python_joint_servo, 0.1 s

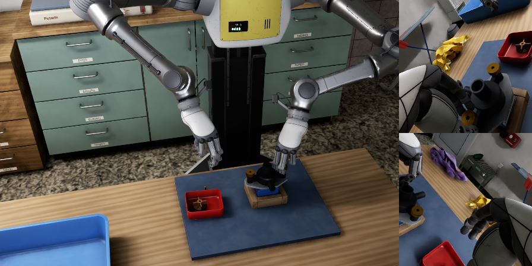R joints 95 70 -112 109 -117 30 -125, 591 -229 199, 0 0 -100, 92 39 0, 59, tips 12 13 134, 26 88 135, 7 89 135, -11 43 71. L joints 66 41 -88 113 31 -57 71, 601 2 132, 0 0 -100, -84 55 0, 21, tips 15 -30 134, 26 -67 135, 8 -68 135, -11 -47 60. Torso joints 741. Base. Camera 1642 -366 1061, -80 9 -59, 13 99 -3
right.servo_j([1.661, 1.227, -1.950, 1.907, -2.048, 0.521, -2.175])
right.gripper.move(0.059)
right.move_thumb(0.012, 0.013, 0.134)
right.move_index(0.026, 0.088, 0.135)
right.move_middle(0.007, 0.089, 0.135)
right.move_ring(-0.011, 0.043, 0.071)
left.servo_j([1.158, 0.716, -1.529, 1.975, 0.545, -0.998, 1.231])
left.gripper.move(0.021)
left.move_thumb(0.015, -0.030, 0.134)
left.move_index(0.026, -0.067, 0.135)
left.move_middle(0.008, -0.068, 0.135)
left.move_ring(-0.011, -0.047, 0.060)
torso.move(0.741)
base.move(0.000, 0.000, 0.000)

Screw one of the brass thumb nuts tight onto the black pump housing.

right.servo_j([1.658, 1.225, -1.949, 1.906, -2.052, 0.520, -2.173])
right.move_index(0.026, 0.089, 0.135)
left.servo_j([1.182, 0.723, -1.543, 1.984, 0.556, -0.995, 1.245])
left.gripper.move(0.025)
left.move_thumb(0.015, -0.028, 0.134)
left.move_index(0.026, -0.070, 0.135)
left.move_middle(0.008, -0.071, 0.135)
torso.move(0.742)
